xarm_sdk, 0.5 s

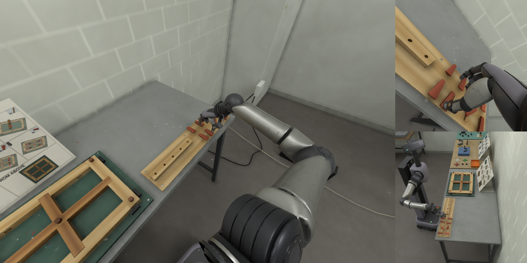R 442 -427 66, 2 3 -100, 99 14 2, 39, tips 13 4 105, 13 74 105, 5 37 62, -8 34 55. Base. Head -43 48. Camera 107 -57 587, 49 -46 -74, -68 -73 0
arm.set_servo_cartesian([442.3, -426.6, 66.2, 178.9, -1.8, 98.3])
arm.set_gripper_position(408)
arm.move_thumb(12.6, 4.2, 104.5)
arm.move_index(12.7, 74.5, 105.4)
arm.move_middle(4.8, 36.6, 62.4)
arm.move_ring(-8.3, 33.9, 55.1)
base.move(0.0, 0.0, 0.0)
head.move(-43.2, 48.0)

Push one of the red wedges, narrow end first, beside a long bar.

arm.set_servo_cartesian([446.0, -453.1, 44.1, 178.6, 0.0, 94.3])
arm.set_gripper_position(411)
arm.move_thumb(12.4, 3.6, 104.3)
arm.move_index(12.7, 75.1, 105.1)
arm.move_middle(4.7, 36.6, 62.3)
arm.move_ring(-8.2, 34.0, 55.0)
